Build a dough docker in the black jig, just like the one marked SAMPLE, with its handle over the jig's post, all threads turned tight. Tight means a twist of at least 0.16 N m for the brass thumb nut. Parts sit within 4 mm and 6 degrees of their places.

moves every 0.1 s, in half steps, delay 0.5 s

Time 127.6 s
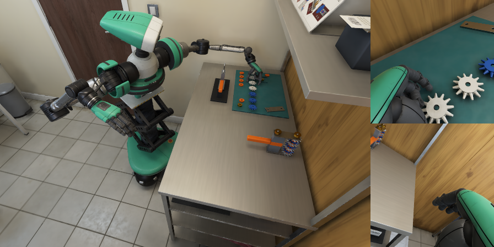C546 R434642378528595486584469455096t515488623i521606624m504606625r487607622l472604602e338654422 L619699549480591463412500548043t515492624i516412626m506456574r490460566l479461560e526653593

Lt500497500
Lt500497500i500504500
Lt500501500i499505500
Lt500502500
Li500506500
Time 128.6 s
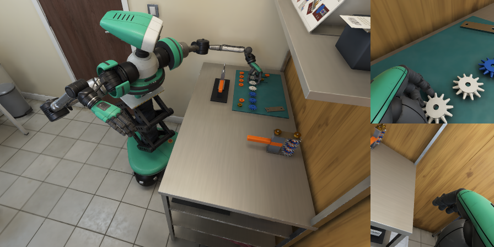C546 R434642378528595486584469455096t515488623i521606624m504606625r487607622l472604602e338654422 L619699549480591463412500548032t515487624i515424626m506456574r490460566l479461560e526653593

Li501508498m500500497r500500497
Lt501491500i501508499m500500497r500500497l501499497
Lm500500497r500500497
Lm500500497r500500497l500500498
L498498501t500491499i500509499m500500497r500500497l500500498
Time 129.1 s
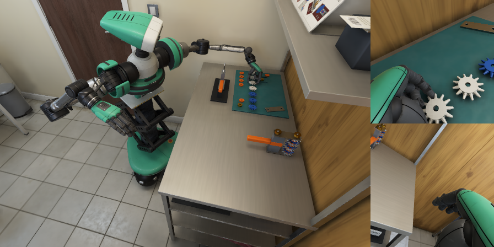C546 R434642378528595486584469455096t515488623i521606624m504606625r487607622l472604602e338654422 L619699549480591463412500548029t515486624i515428625m506456573r490460564l479461558e526653593

L495486503500502500500
L487474502500506500500t500490499m500500497r500499498l500499498
L467458505500516500500t500492499m500500497
L444448509499526498500t500494499i501507499m500500499r499498499l500499499
L429438514499534498500m500500501r499499501l500500501
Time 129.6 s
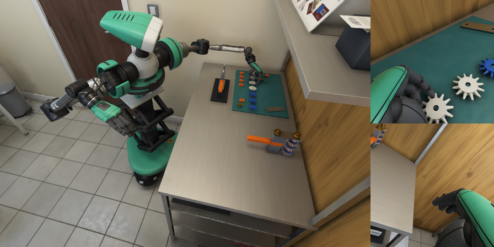C546 R434642378528595486584469455096t515488623i521606624m504606625r487607622l472604602e338654422 L619699549480591463412500548028t515485625i515428625m506456568r490460560l479460554e526653593

L420430514500538500500m500500502
L416426514501540502500t500492500i501508499
L415428512501542502500t500491499i501509498
L414428511500542500500m500500499r500500499l501500499
L416428510500542500500t500490499i501510498r500499499
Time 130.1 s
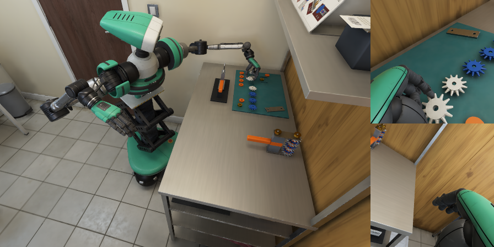C546 R434642378528595486584469455096t515488623i521606624m504606625r487607622l472604602e338654422 L609688550475591467421501562028t515485624i515428626m506456565r490458558l478459553e522657596

L418430511501540502500m500499498r500499498l500499499
L422432509501538502500m500499498l500499499
L436446506499532503500
L453462505499524503500
L475478503501514502500
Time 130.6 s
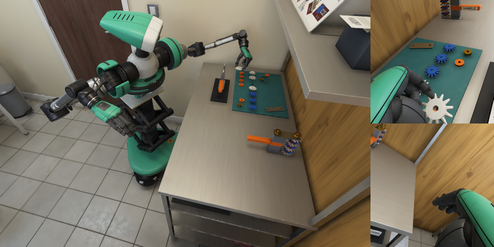C546 R434642378528595486584469455096t515488623i521606624m504606625r487607622l472604602e338654422 L587669553465591478448501585028t515485624i515429625m506456566r490458558l479459553e518661598

Lt501491499i502508499
Lt500493499i501506499m500500501r500500501
L502500499498500501500m500501502l501501501
L499500498m500501503r500501502l501501502e495496504
L485502492501500497500r500501502e487500511
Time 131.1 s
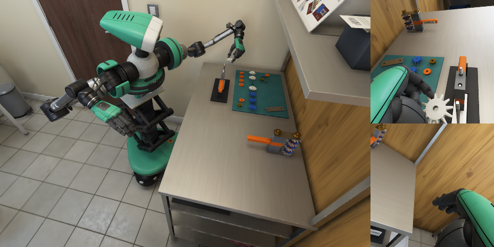C546 R434642378528595486584469455096t515488623i521606624m504606625r487607622l472604602e338654422 L573657555460591487469500595028t515485624i514429625m506455564r490458557l478458552e519660598

L470506484505500496500e481512511
L461510479506500495500i501507499m500500501e477520511
L464508480506500495500t501492500i501508499e477518511
L475508485t501491499m500500499r500500499e481508511
L488510494502500499500t501490499i501510498r500499498l500500499e486502509
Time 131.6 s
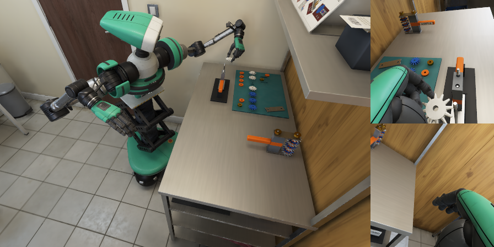C546 R434642378528595486584469455096t515488623i521606624m504606625r487607622l472604602e338654422 L572657554460591487470500595028t515486624i515428625m506456567r490458559l479459554e518660599

L497510499t500492499i501507499
L500512500t500494500i501506499r500499500
L500514500m500500501r500501501l500500501
L500512500r500501502
L500508500
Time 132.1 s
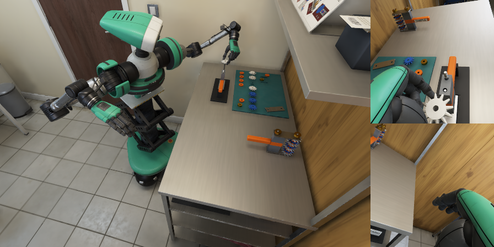C546 R434642378528595486584469455096t515488623i521606624m504606625r487607622l472604602e338654422 L564660550464593491470497595028t515485624i515428626m506456566r490458559l479459554e513663602

hold
hold
hold
L500516500
L500536500
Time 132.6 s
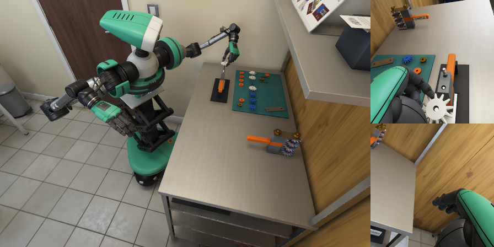C546 R434642378527595486584469455096t515488623i521606624m504606625r487607622l472604602e338653422 L564663550463593491470497595028t515486625i515428626m506456567r490459560l478460554e512664602

L501560502
L499574503
L499582503499498498500e468528507
L501582502
L501580502
L501572502500500500500
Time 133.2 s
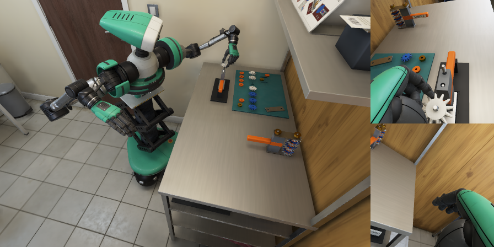C546 R434642378528595486584469455096t515488623i521606624m504606625r487607622l472604602e338653422 L564668550464593492470497595028t515486625i515428626m506456567r490459560l478459554e509667602

L499556503
L501536502
L500518500
hold
hold
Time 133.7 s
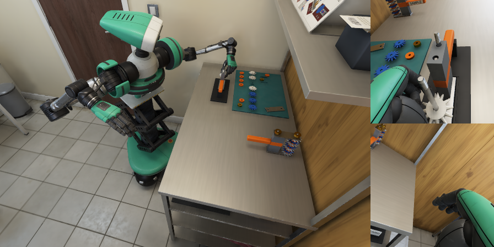C546 R434642378528595486584469455096t515488623i521606624m504606625r487607622l472604602e338654422 L564690551464593491470497595028t515486625i515428626m506456567r490459560l478459554e502674603

Lm500500501l501500501
Lt500497500i500501501
Lt500507501i500491501m500500503r500500501
Lt500516500i500476500m500500504r500500502l500500501
Lt500520499i500471498m500500505l501501503
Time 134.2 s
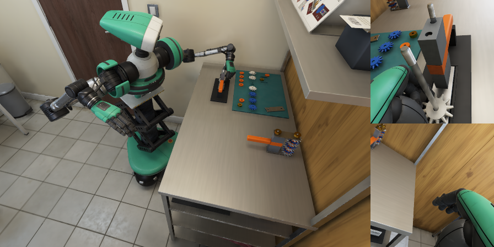C546 R434642378528595486584469455096t515488623i521606624m504606625r487607622l472604602e338654422 L564696551464593491470497595028t515485625i515428626m506456567r490459560l478460554e501675603

Lt500520498m500500504r500500502l500501504
Lt500513498i501490498r500500502l500501503
Li500494499r500500502
Lr500500502
hold
L501494502t500497501i500503501r500501502
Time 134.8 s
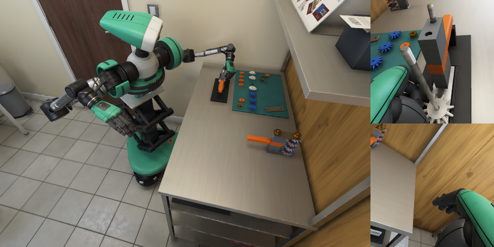C546 R434642378528595486584469455096t515488623i521606624m504606625r487607622l472604602e338654422 L564696551464593491470497595058t515502625i515402626m506456572r490459562l479460557e501676603

L503478505500498500500t500491501i500508501r500501501
L511466513500492500500t500486501i500512501
L525468528500482500500t500487499i500510500
L536480543500470500500t500490494i500505498
L543486552500464500500t500490488i500507490
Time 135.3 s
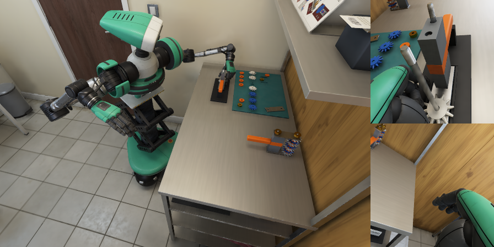C546 R434642378528595486584469455096t515488623i521606624m504606625r487607622l472604602e338654422 L564696551464593491470497595071t515512623i515396624m506456574r490459565l478461559e501675603

L544488554501464497500t500489484i500511482e496492506
L545488552501466497500t500494490i501510484
L541490547502468499500t500494493i500502492
L531492536500474500500t500500499i500499500
L520494524500484500500t500497499i500502500m500500499r500500499
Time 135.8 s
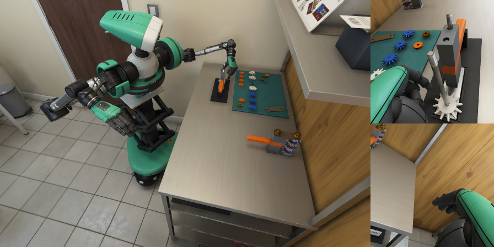C546 R434642378528595486584469455096t515488623i521606624m504606625r487607622l472604602e338654422 L570690558466593485455497589045t516494621i515411625m506456574r490460566l478461559e501674603

L510498511502492499500t500499499i501503499m500500501r499500500
Lt500499500i500502499m500501500r500500499
Lt500500499i500501499m500500501r500500501
Lt500499500
B499500498
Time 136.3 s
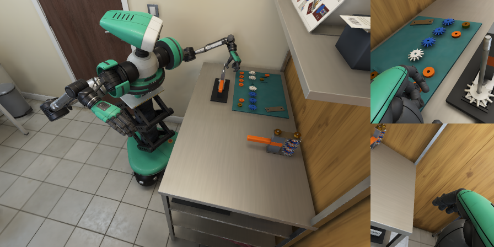C546 R434642378528595486584469455096t515488623i521606624m504606625r487607622l472604602e338654422 L580687569472593477432498574030t516484608i516421609m506456574r490460566l478461559e502673604

B494503488
B487509471
B479515453
B474519441
L499500507 B471521435
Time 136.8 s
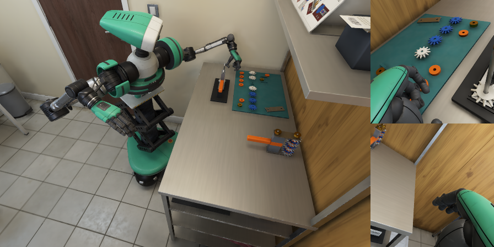C546 R434642378527595486584469455096t515488623i521606624m504606625r487607622l472604602e338654422 L581687570473593477431497572027t516482607i516424607m506456575r490460566l478461559e502673604

B471522435
B474519441
B480515454
B488509471
L500500496500500500500
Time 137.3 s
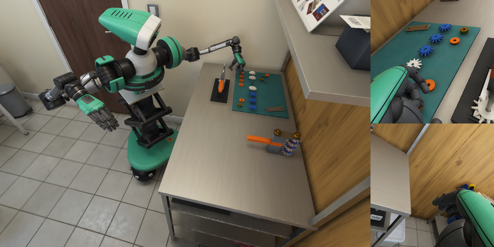C546 R408642391525595481575469442096t515488623i521606624m504606625r487607622l472604602e321653450 L585687555469593482444498583027t516482607i516424607m506456575r490460566l478461559e513673602

hold
hold
hold
hold
hold
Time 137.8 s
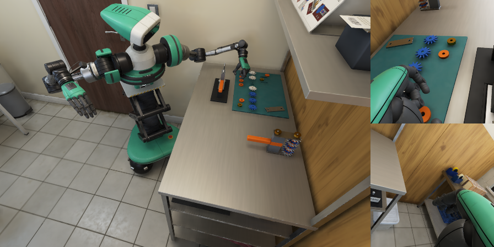C546 R389642406522595477566469432096t515488623i521606624m504606625r487607622l472604602e311654476 L588687543467593486456498590027t516482607i516424607m506456575r490460566l478461559e522673599

hold
hold
L510500506500494500500
L523502516500486500500
L541504525500476500500
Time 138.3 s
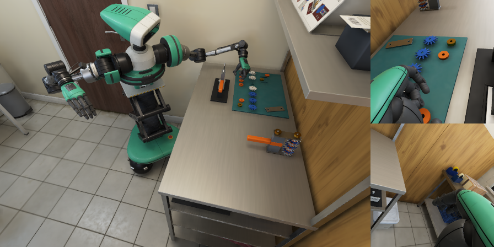C546 R389642405522595478566469432096t515488623i521606624m504606625r487607622l472604602e311654476 L587687543467593486456498590027t516482607i516424607m506456575r490460566l478461559e522673599

L553504532499468498500
L558506537501462497500
L561506539501462497500
L561506539502462499500
L561506539502460499500
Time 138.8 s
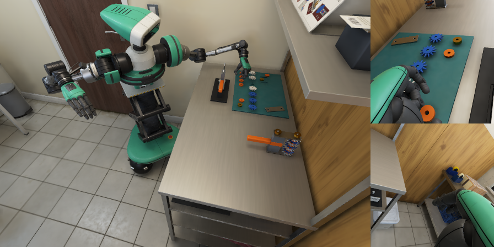C546 R389642405522595478566469432096t515488623i521606624m504606625r487607622l472604602e311654476 L592688545468593483448498585027t516482607i516424607m506456575r490460566l478461559e522673599

L560506537502460499500
L562506537501460497500e507486501
L562506537501462497500
L562506537501462497500
L562506537502460499500
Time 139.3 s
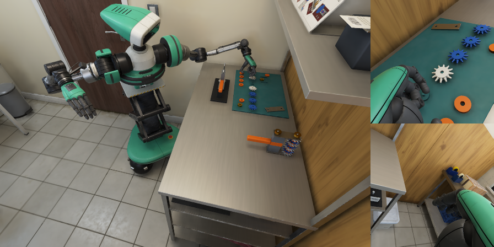C546 R389642405522595478566469432096t515488623i521606624m504606625r487607622l472604602e311654476 L608689555477594474422498563027t516482607i516424607m506456575r490460566l478461559e524671598

L562506537502460499500
L562506537502460499500
L562506537504462498500
L561506535504462498500
L561506535502460499500
